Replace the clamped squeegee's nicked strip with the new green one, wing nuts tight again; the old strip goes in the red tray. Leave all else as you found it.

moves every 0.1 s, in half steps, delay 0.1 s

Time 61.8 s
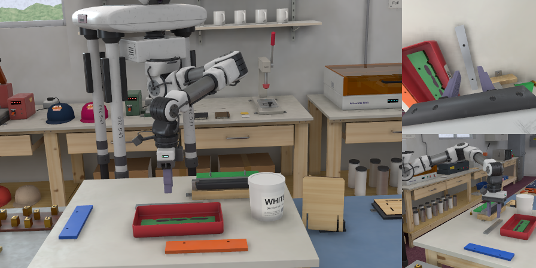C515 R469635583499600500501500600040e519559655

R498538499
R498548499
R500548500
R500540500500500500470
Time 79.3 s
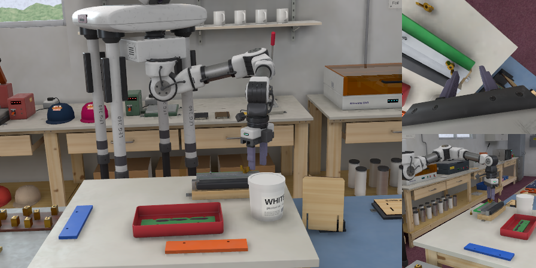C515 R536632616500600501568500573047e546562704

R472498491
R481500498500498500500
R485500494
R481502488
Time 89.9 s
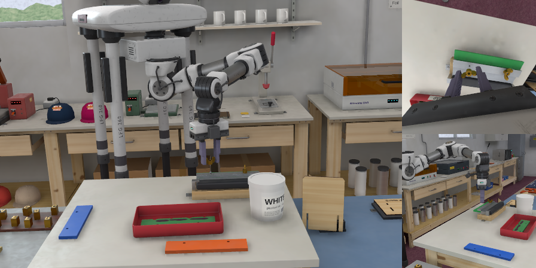C515 R500627614500600500593500538033e542557692

hold
R500504500
R500512500
R500522500
R500528500
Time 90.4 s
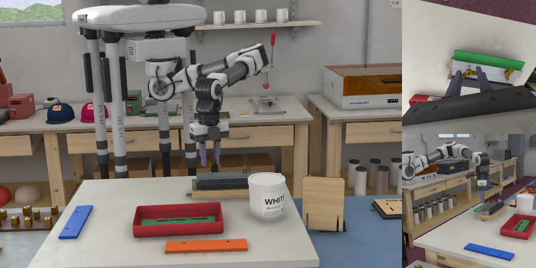C515 R500628614500600500593500538033e542557692

R500528500
R499524502
R499516502
R500508500500504500500
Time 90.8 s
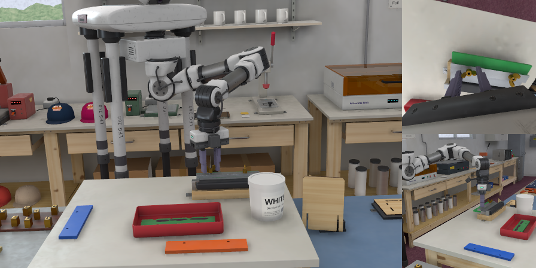C515 R500634614500600500593500538033e542560691

R500502500500530500500
R500502500500556500500e506520502
R500502500500570500500
R500502500500568500500
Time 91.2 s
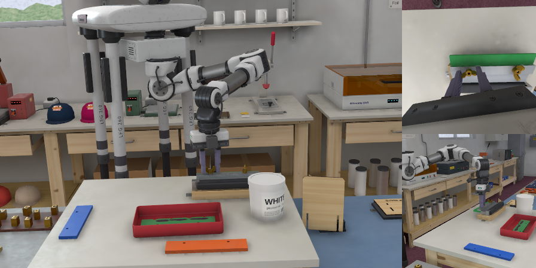C515 R500634614500600500599500513033e543562691

R500502500500546500500
hold
hold
hold
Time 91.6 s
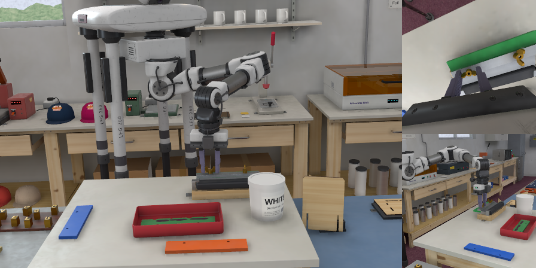C515 R500634614500600500599500487033e543564691

R502502501500500500515
hold
hold
hold
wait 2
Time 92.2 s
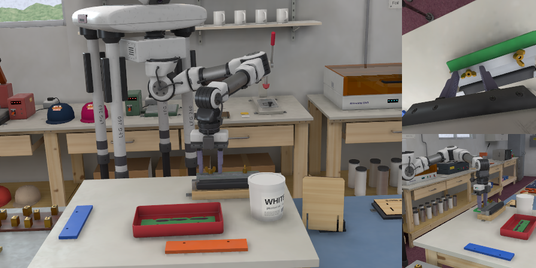C515 R500634614500600500599500487048e543564691

R500496507
R503490522
R514484531
R528486526
R540492513
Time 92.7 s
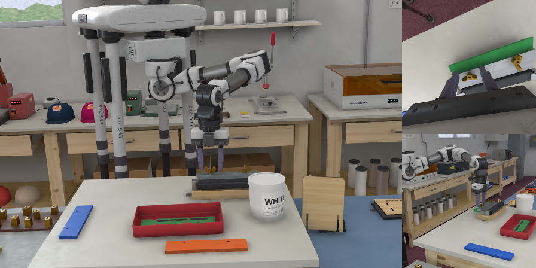C515 R501633618500600500599500487048e544563695

R544498501502498501500
R540500487500494500500
R529500474500494500500
R516500462500494500500
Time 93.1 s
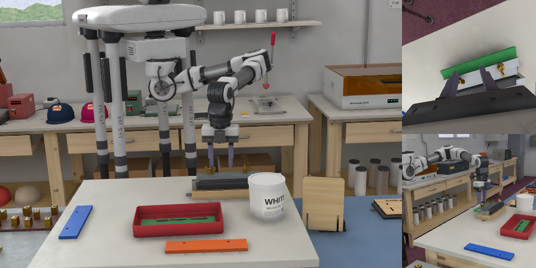C515 R509632618500600500599500488048e545563699

R502502454500494500500
R486502455500494500500
R474500465500494500500
R466500485498494499500
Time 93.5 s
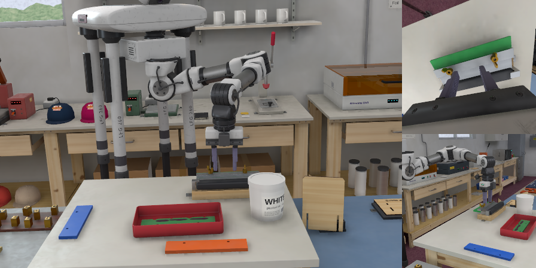C515 R510632610500600501600500492047e544564692

R465500504498494499500
R469500524500494500500
R480500540500494500500
R494500548500494500500
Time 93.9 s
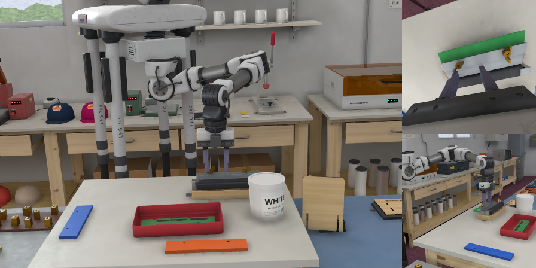C515 R504632610500600501600500497047e543563689

R508500549
R522500537500496500500
R533500520500494500500
R534500501502494501500
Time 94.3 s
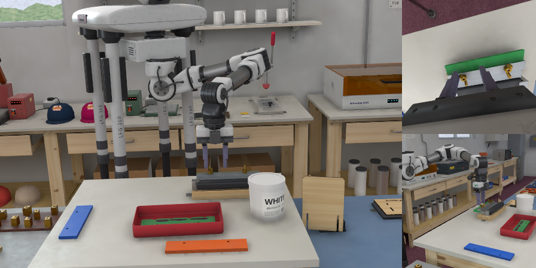C515 R505632619500600500600500500048e545561698

R533500482502494501500
R524500465500494500500
R509502454500494500500
R496502455500494500500
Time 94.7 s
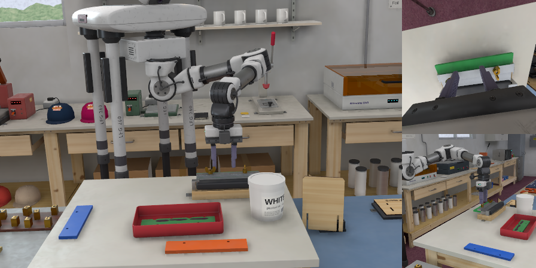C515 R511632616500600501600500505048e545562698

R480500463500494500500
R469500482498494499500
R463500500498494499500
R466500519500494500500
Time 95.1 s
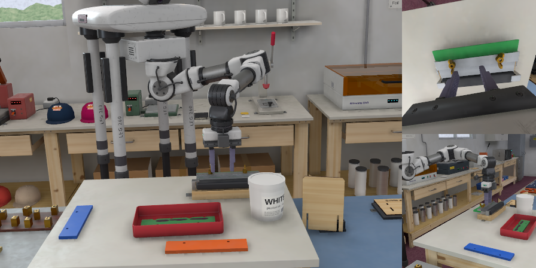C515 R508632609500600501600500509047e543562690

R474500535500494500500
R488500546500494500500
R503500550500494500500
R517500540500494500500
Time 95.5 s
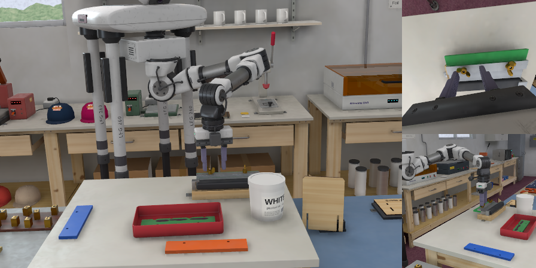C515 R503632615500600500599500513048e543561693

R531500526500494500500
R535500506502496501500
R535500486502496501500
R527500468500494500500
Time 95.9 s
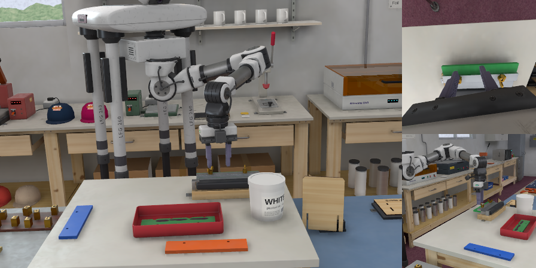C515 R507632621500600500599500517048e545560701

R515500456500494500500
R501502456500494500500
R484502461500494500500
R471500476
